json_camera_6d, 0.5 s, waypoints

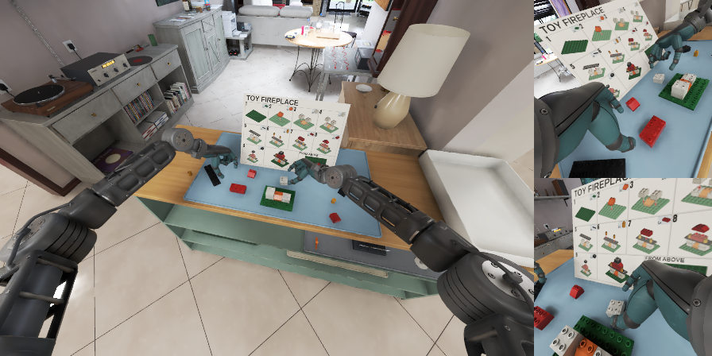R 96 -10 732, -68 42 60, 8 -77 63, 35, tips 15 12 124, 15 81 125, 6 44 74, -10 40 66. L -153 -30 713, 21 74 64, -66 59 -46, 35, tips 15 -12 124, 15 -81 125, 7 -43 75, -10 -40 66. Base. Camera 619, 0 -63 -78
{"right": {"position": [0.096, -0.010, 0.732], "rotation": [-0.729, -0.480, -0.488, 0.081, -0.769, 0.634], "gripper": 0.035, "thumb": [0.015, 0.012, 0.124], "index": [0.015, 0.081, 0.125], "middle": [0.006, 0.044, 0.074], "ring": [-0.010, 0.040, 0.066]}, "left": {"position": [-0.153, -0.030, 0.713], "rotation": [0.717, 0.327, -0.615, -0.664, 0.587, -0.462], "gripper": 0.035, "thumb": [0.015, -0.012, 0.124], "index": [0.015, -0.081, 0.125], "middle": [0.007, -0.043, 0.075], "ring": [-0.010, -0.040, 0.066]}, "base": [0.000, 0.000, 0.000]}

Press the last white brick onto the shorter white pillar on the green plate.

{"right": {"position": [0.095, -0.010, 0.733], "rotation": [-0.729, -0.480, -0.488, 0.081, -0.768, 0.635], "gripper": 0.035, "thumb": [0.015, 0.012, 0.124], "index": [0.015, 0.081, 0.125], "middle": [0.006, 0.043, 0.074], "ring": [-0.010, 0.040, 0.066]}, "left": {"position": [-0.242, -0.053, 0.751], "rotation": [0.532, 0.656, -0.535, -0.846, 0.420, -0.327], "gripper": 0.036, "thumb": [0.016, -0.011, 0.124], "index": [0.015, -0.082, 0.125], "middle": [0.007, -0.043, 0.075], "ring": [-0.010, -0.040, 0.066]}, "base": [0.000, 0.000, 0.000]}
